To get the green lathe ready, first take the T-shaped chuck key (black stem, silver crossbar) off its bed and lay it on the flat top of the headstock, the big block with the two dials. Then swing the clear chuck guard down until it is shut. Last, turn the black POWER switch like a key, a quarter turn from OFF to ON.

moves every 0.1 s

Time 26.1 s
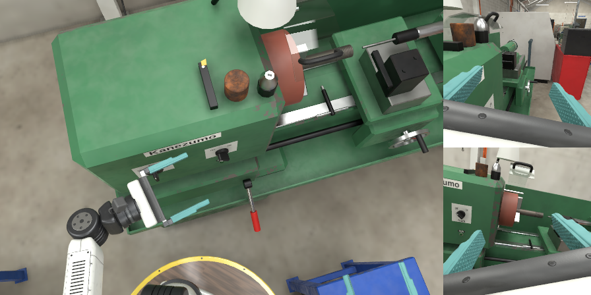C573 R585728247478507597588459523110e518691168 L486728299589507545543521412110e442698185

R499499499500500500460 L499499499
R500503504499500500460
R501508513498500500460
R503515526496501501500
R504521538493501502460
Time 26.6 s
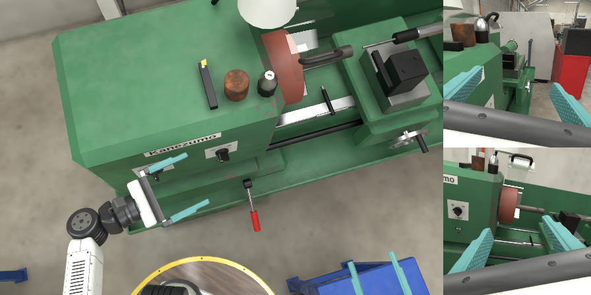C573 R586732256478512597589461524070e521691169 L486727299589507545543521412110e442698185

R505525545492502502462
R505527547492502502500
R505527547492502502500
R506527547492502502500
R506527547492502502500
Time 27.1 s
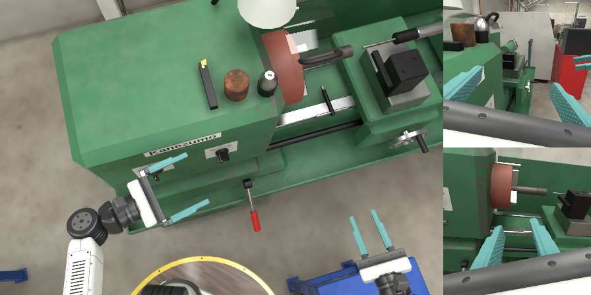C573 R589748282480525595591468528043e535690174 L486727299589507545543521412110e442698185

R506527547492502502500
R505526547492502502500
R505526547492502502500
R505527547492502502500
R506527547492502502500
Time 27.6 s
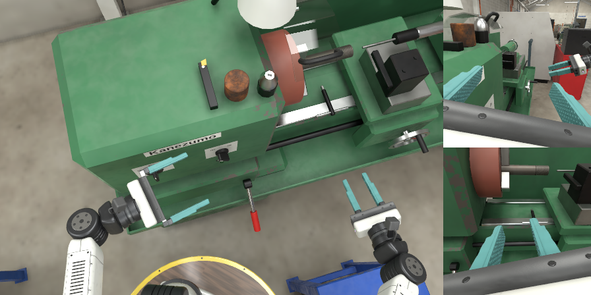C573 R591761306480538591592476530043e555693185 L486727299589507545543521412110e442698185

R506527546492502502500
R505527546492502502500
R505527547492503502500
R505527547492503502500
R506527547492502502500
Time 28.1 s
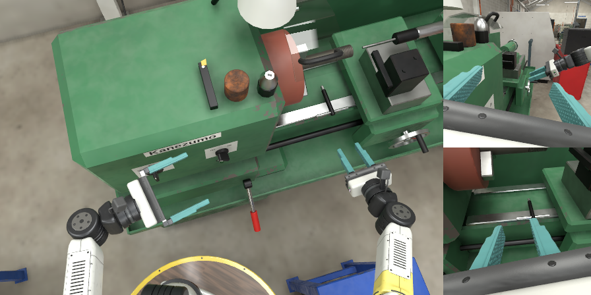C573 R594778334481552583594486530043e571702204 L486727299589507545543521412110e442698185

R506527547492502502500
R505527547492502502500
R505527546492502502500
R505527546492502502500
R505528546492502502500
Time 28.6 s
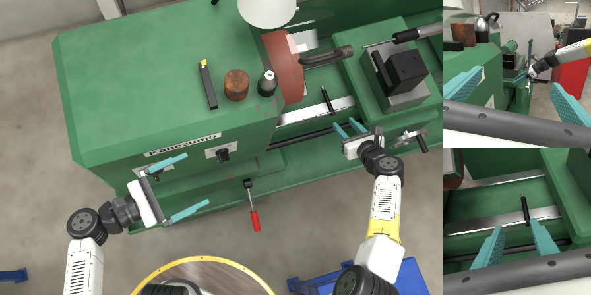C573 R597793361480563575595495530043e575717232 L486727299589507545543521412110e442698185

R504528543492502501500
R502526539493502501500
R500521529495501501500
R500516518497501501500 L500500498
R500509509
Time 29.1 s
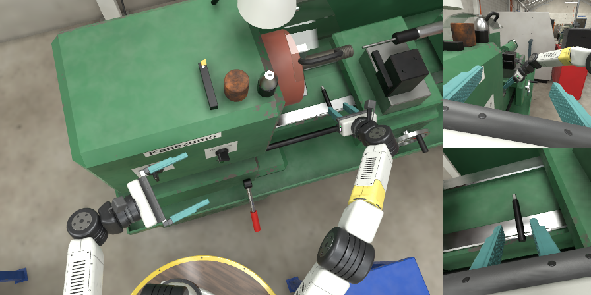C573 R598805377480571568596500528043e572736254 L486728299589507545543521412110e442698185

hold
hold
hold
hold
hold
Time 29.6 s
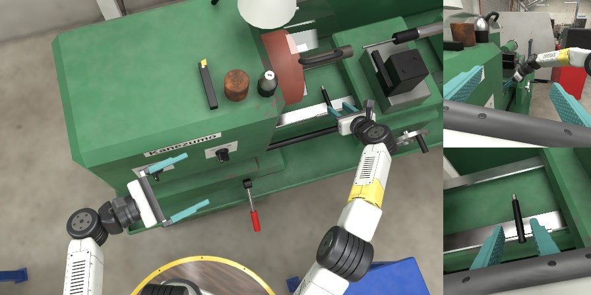C573 R597806378480570568596500528043e572737254 L486728299589507545543521412110e442698185

R500498498
hold
hold
R499500499
R499504503
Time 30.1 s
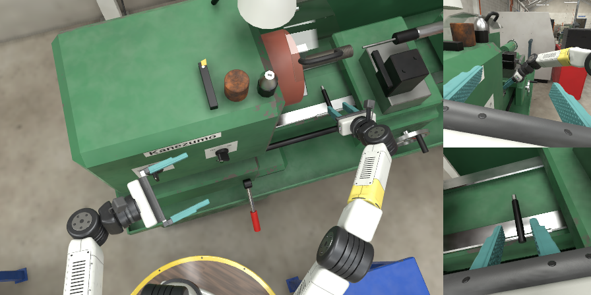C573 R598806378480570568596500528043e572737254 L486728299589507545543521412110e442698185

R498510507499500500500
R496516512
R495519515
R496519513
R497515510
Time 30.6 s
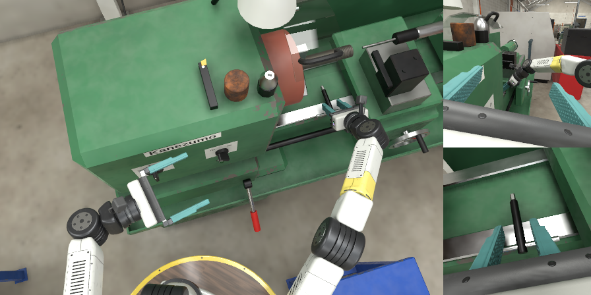C573 R596816385480571567596500528043e572747261 L486728299589507545543521412110e442698185

R498510508
R498507505
R499503502
hold
hold
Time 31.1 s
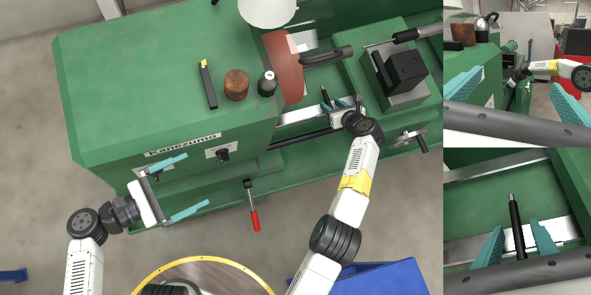C573 R595819387480571567596500528043e571751263 L486728299589507545543521412110e442698185

R499498498500500500460
R499499498500500500460
R500499499500500500460
R500499499
hold
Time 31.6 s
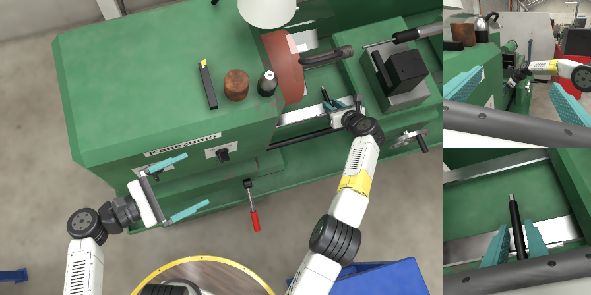C573 R595818387480571567596500528026e571751263 L486728299589507545543521412110e442698185

R500499499500500500474
hold
hold
R499499498
hold
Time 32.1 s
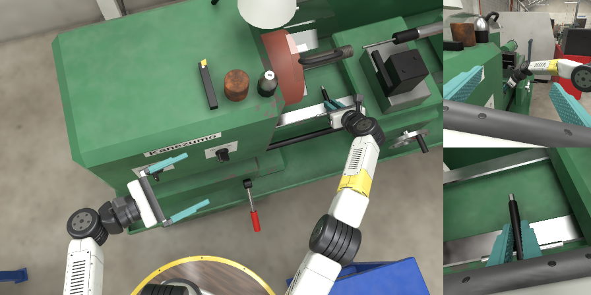C573 R595818387480571567596500528015e571751263 L486728299589507545543521412110e442698185

hold
hold
hold
hold
hold
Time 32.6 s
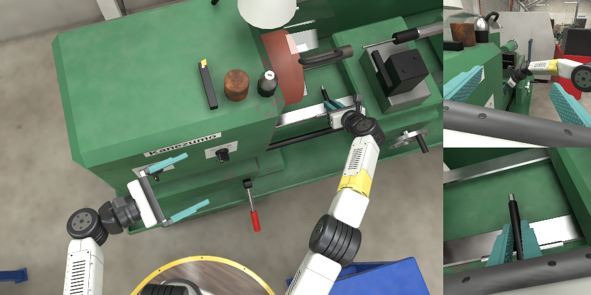C573 R595818387480571567596500528015e571751263 L486728299589507545543521412110e442698185

hold
hold
hold
R499490495
R499481491
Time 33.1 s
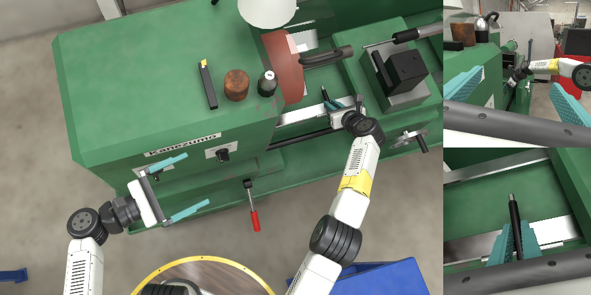C573 R595816386480571567596500528015e571750263 L486728299589507545543521412110e442698185

R499469482
R498463473500499500500
R495459467500498500500
R492461464500497500500
R490461463500496500500
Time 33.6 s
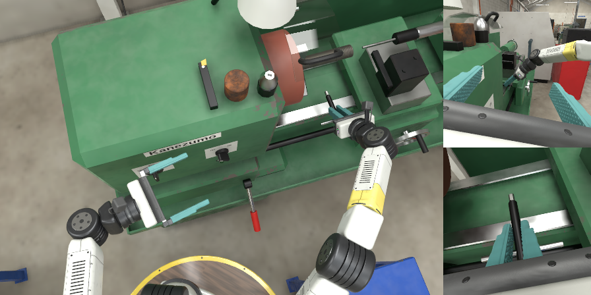C573 R593799372479571567595500530015e570729249 L486728299589507545543521412110e442698185

R488462462500496500500
R486463462500496500500
R484463462499497500500
R483463462499497500500
R481463463500496500500
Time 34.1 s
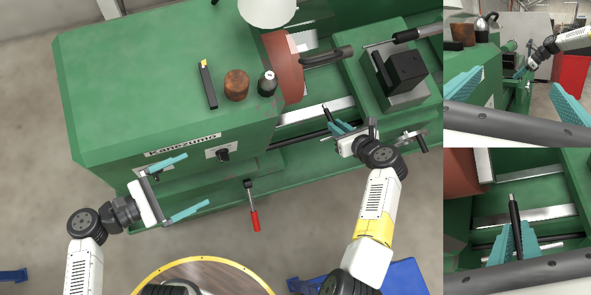C573 R585779352475571566593500536015e564710230 L486728299589507545543521412110e442698185

R479464464500496500500
R476465465499497500500
R474465466499497500500
R473464467500496501500
R471465469500496501500
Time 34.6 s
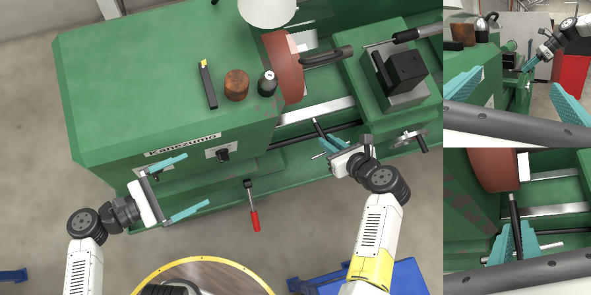C573 R573760334471571564591500541015e556698211 L486728299589507545543521412110e442698185

R469465470500496500500
R467465472500497500500
R466466474500497500500
R464467476500497500500
R462468478500496500500
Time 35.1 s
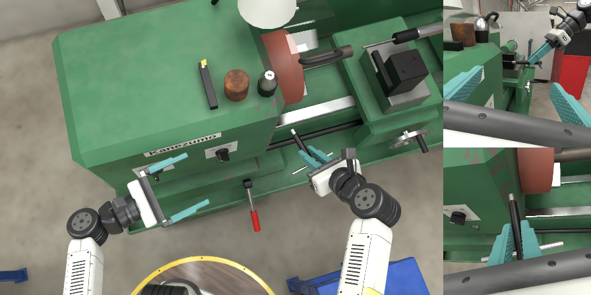C573 R552740318467571562588500547015e548692193 L486728299589507545543521412110e442698185

R460468480500496500500
R459468483500497500500
R457469487500497501500
R455471490500497501500
R454473493500496500500
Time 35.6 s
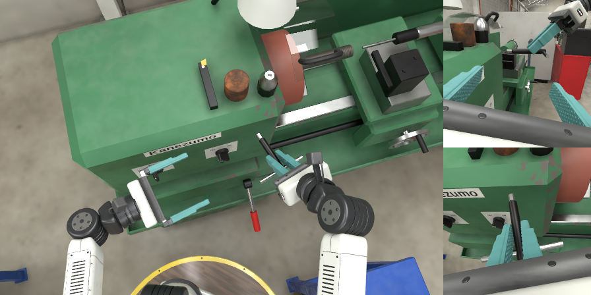C573 R529724311463571560585500552015e543691184 L486728299589507545543521412110e442698185

R453473497500496500500
R452475502500497500500
R451478505500497500500
R452480509501497501500
R452482514501497501500
